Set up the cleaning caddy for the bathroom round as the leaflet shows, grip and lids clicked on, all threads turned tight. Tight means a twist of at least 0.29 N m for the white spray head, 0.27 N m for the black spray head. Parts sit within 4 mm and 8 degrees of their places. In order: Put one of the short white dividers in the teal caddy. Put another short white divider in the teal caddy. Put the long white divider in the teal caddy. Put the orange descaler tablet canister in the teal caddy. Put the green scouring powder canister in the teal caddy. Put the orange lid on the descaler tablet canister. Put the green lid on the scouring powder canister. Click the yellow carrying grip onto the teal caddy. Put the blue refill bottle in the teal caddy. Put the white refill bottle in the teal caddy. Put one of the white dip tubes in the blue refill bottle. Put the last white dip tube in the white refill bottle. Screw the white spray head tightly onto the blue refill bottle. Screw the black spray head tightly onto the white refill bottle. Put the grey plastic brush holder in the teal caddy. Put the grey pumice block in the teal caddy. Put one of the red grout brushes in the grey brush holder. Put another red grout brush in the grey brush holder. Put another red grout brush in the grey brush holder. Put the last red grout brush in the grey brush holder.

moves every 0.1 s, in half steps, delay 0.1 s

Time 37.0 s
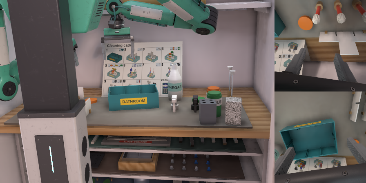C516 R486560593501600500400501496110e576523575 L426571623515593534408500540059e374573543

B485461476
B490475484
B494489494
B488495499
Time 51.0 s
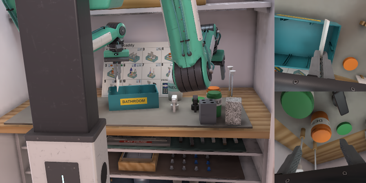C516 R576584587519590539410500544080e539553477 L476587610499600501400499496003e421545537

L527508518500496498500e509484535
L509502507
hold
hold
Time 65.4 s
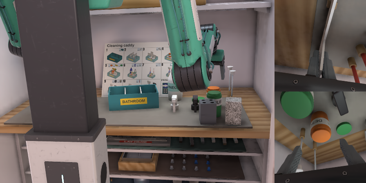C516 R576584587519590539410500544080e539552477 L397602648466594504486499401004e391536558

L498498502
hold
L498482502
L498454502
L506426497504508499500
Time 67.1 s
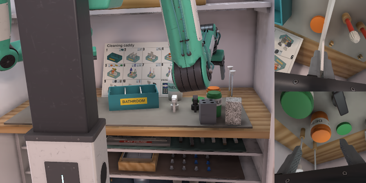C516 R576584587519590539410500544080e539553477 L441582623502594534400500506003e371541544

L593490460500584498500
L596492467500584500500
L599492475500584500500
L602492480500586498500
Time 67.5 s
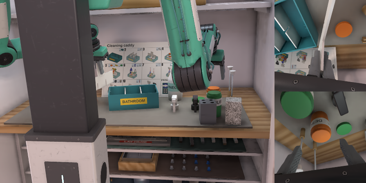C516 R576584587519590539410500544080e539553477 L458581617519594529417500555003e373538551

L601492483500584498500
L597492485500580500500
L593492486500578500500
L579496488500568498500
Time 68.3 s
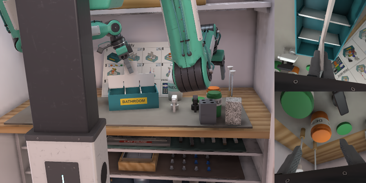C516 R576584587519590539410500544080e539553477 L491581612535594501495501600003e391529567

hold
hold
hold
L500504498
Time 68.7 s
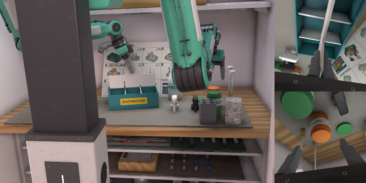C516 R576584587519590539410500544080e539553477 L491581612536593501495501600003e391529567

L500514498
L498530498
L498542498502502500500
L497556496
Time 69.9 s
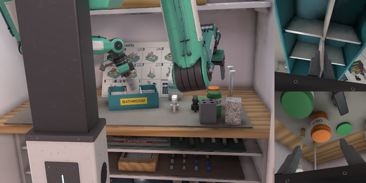C516 R576584587519590539410500544080e539553477 L491601612535593501495501600003e395533562

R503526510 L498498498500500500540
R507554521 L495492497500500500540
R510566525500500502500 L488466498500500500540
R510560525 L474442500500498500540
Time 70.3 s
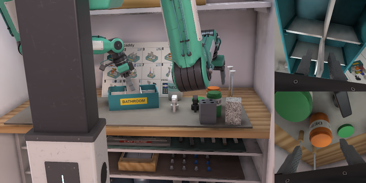C516 R578593591519590539410499544080e539553480 L490599612535593501495501600047e393533563

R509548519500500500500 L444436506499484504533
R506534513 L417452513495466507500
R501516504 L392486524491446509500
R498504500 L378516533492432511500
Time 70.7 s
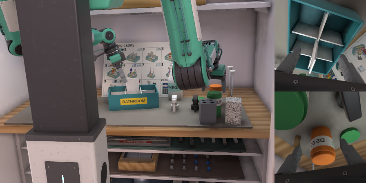C516 R579601594519590539410499544080e539553483 L475589615531595506473503596080e381532561

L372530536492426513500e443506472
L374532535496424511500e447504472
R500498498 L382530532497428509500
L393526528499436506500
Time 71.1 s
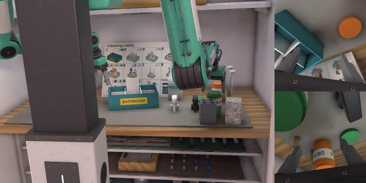C516 R579601594519590539410499544080e539553483 L449596622518597514427503569080e369534555

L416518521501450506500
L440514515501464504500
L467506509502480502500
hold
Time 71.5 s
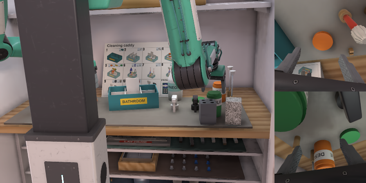C516 R579601594519590539410499544080e539553483 L435599626510598518411501546080e365535551

L500498498
hold
R499494496
R494472487
R491450483500504500500
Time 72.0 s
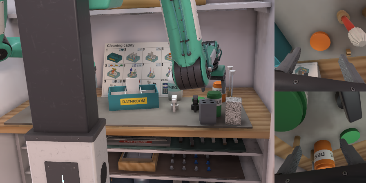C516 R579600594519590539410499544080e539553482 L435599626510598519411501546080e365535551

R496440501498524502500
R506442527496546503500
R517458560496568503500
R524476577498578500500
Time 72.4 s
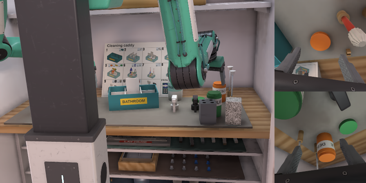C516 R579589596525591533422499563080e533553494 L435599626510598519411500546080e365535551

R526484579500578498500
R524490567501568496500
R523508545503544495500
R522526525501522496500
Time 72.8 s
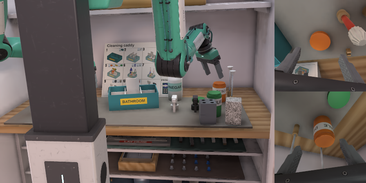C516 R584586612538591516462499593080e527548517 L435599626510598519411501546080e365535551

R522538509
R519540505
R517538504502500500500
R517534504
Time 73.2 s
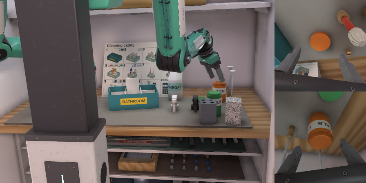C516 R588594615540591514467500595080e530547520 L435599626510598519411501546080e365535551

R514528502
R510520500
R504510499
hold
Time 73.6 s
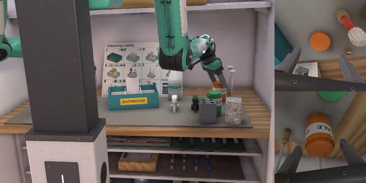C516 R591600615540591514467499595080e531546521 L435599626510598519411501546080e365535551

hold
hold
R500498498500500500460
R500498498500500500460
R500498498500500500460
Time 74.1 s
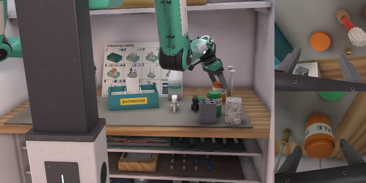C516 R591600615540591515467499595065e532546521 L435599626510598519411501546080e365535551

R500498498500500500460
R500498498500500500490
R500498498500500500490
R495484497500498500490
R491458491500496500500
R476434477500490500500
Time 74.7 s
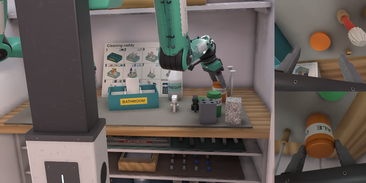C516 R591598615540591515467499594059e531547520 L435599626510598519411501546080e365535551

R455426460500480500500
R438428449500472500500
R428434450500470500500
R417446460500468500500
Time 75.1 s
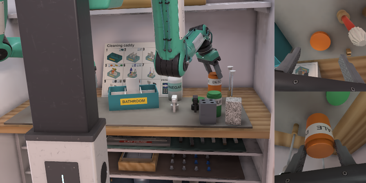C516 R579582606536591522450499587059e525551507 L435599626510598519411501546080e365535551

R405462474500468500500
R395478488500468500500
R389490499500468500500
R387496503500470500500
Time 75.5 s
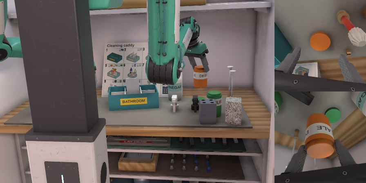C516 R561577602532590529434499575059e517553498 L435599626510598519411501546080e365535551

R387498505500470500500
R385498505500470500500e475500482
R385500503500470500500
R389498505500470500500
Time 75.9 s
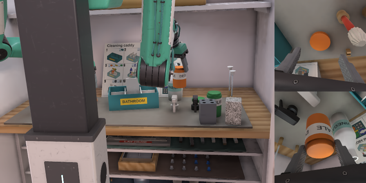C516 R537577603525590535419500559059e511553493 L435599626510598519411501546080e365535551

R389498505500470502500
R389498505500470502500
R389498503500470500500e481498497
R389498503500470500500e511502504
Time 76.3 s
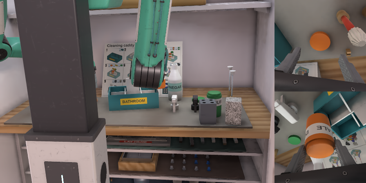C516 R510577604516590540407500538059e505553491 L435599626510598519411501546080e365535551

R399498503500474502500e515502508
R415502501500476502500
R433506500500482502500
R455506499500488500500
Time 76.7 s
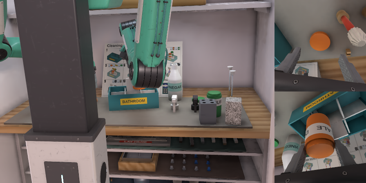C516 R494577605510590542403500523059e506553492 L435599626510598519411501546080e365535551

R480502499
hold
hold
hold
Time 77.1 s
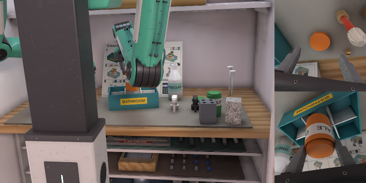C516 R489578605508590543402500519059e505553492 L435599626510598519411501546080e365535551

hold
hold
R504498497
R506498497
hold
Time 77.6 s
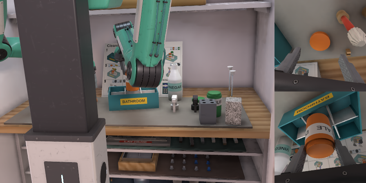C516 R490578605508590543402500520059e505553492 L435599626510598519411501546080e365535551

hold
hold
R501506504
R500516512
R500530510
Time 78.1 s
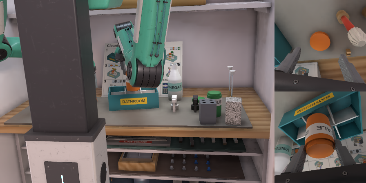C516 R490580606509590543402500520059e506553493 L435599626510598519411501546080e365535551

R500542502
R501554496
R501560496
R501552496
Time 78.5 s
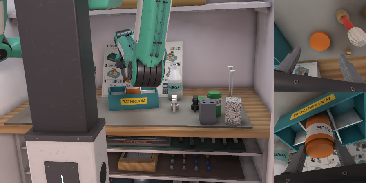C516 R490591607508590543402500520059e506553492 L435599626510598519411501546080e365535551

R502542498
R502530498
R502522498
hold
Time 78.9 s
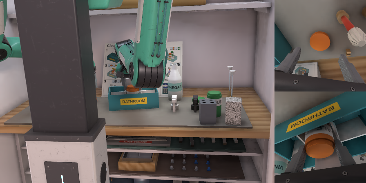C516 R490599607508590543402500520059e507553491 L435599626510598519411501546080e365535551

hold
R502502498
hold
R502502498500500500521
R502500498
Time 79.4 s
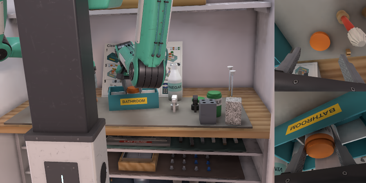C516 R490599607508590543402500520059e507553491 L435599626510598519411501546080e365535551

R501492496
R500468486
R506448471
R541452453500496500500
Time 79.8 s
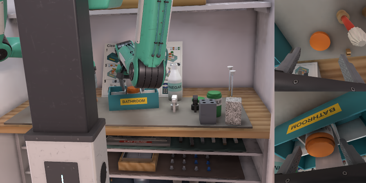C516 R490595605508590543402500520080e507553488 L435599626510598519411501546080e365535551

R581466445498492500500
R606480441498490500500e581506447
R614484440500490500500
R616488440500490500500
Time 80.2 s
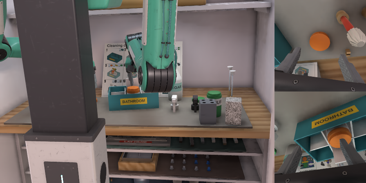C516 R506589595506590543401500514080e521554477 L435599626510598519411501546080e365535551

R616486440500490500500
R614486440500490500500
R612486440500490500500
R612486440500490500500
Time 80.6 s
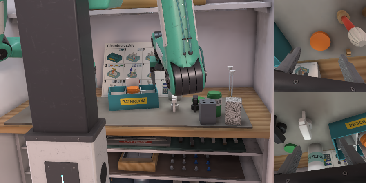C516 R531587582503590543400499507080e540551464 L435599626510598519411501546080e365535551

R612488440500490500500
R612488440500490500500
R610486441500490500500
R601486446500490500500
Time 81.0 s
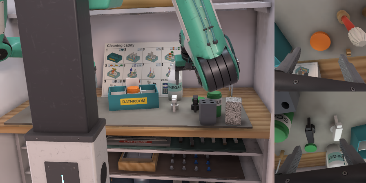C516 R558584569499590544400499499080e558542451 L435599626510598519411501546080e365535551

R590488452500492498500
R571490463500494498500
R552492472
R526496484500498500500
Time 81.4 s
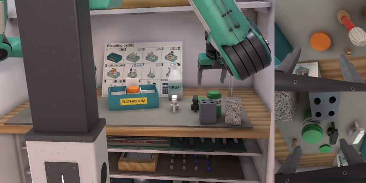C516 R573582562497590544400500495080e569533443 L435599626510598519411501546080e365535551

R507498493
hold
hold
hold
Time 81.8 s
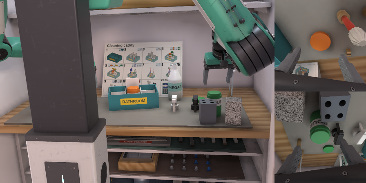C516 R575582560497590544400500495080e569532442 L435599626510598519411501546080e365535551

hold
R496500499
hold
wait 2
R500524510
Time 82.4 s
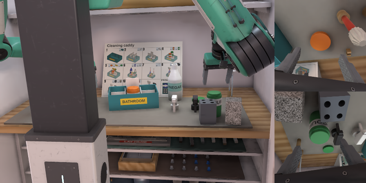C516 R575583560497590544400500495080e569532442 L435599626510598519411501546080e365535551

R499552522e484524529
R498564529e479528536
R498560527
R499548520
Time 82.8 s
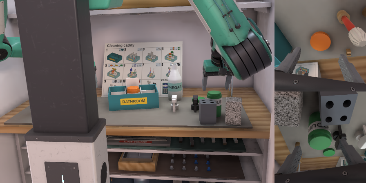C516 R574593565497590543400499494080e566537448 L435599626510598519411501546080e365535551

R498534514
R497518507
hold
hold
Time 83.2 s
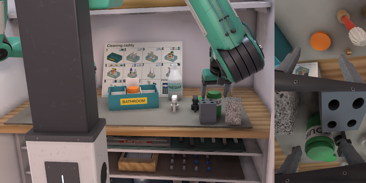C516 R574599568497590544400500494080e565539451 L435599626510598519411501546080e365535551

hold
R500498498500500500460
R500498498500500500460
R500498498500500500460
R498498498500500500460
